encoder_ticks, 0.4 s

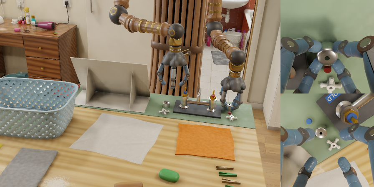R joints 12 38 -81 88 37 -93 57, 534 121 152, 1 0 -100, 98 22 1, 70, tips 0 -44 179, 44 0 179, 0 45 179, -44 0 179. L joints 2 -6 23 96 3 -91 -63, 446 432 27, 0 0 -100, -79 62 0, 34, tips 0 28 179, 28 0 179, 1 -25 179, -25 0 178. Torso joints 618. Base. Camera 2168 461 899, -85 -27 -44, -32 95 2
2189,2475,1121,3046,2465,991,2692,70,0,-44,179,44,0,179,0,45,179,-44,0,179,2073,1977,2308,3146,2079,1016,1329,34,0,28,179,28,0,179,1,-25,179,-25,0,178,618,0,0,2048

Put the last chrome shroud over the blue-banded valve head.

2220,2504,1011,2963,2506,1117,2336,69,0,-45,178,44,0,179,0,45,179,-45,0,179,2073,1977,2309,3144,2078,1018,1328,19,2,16,173,12,-2,171,-1,-6,169,-4,0,167,620,0,0,2048
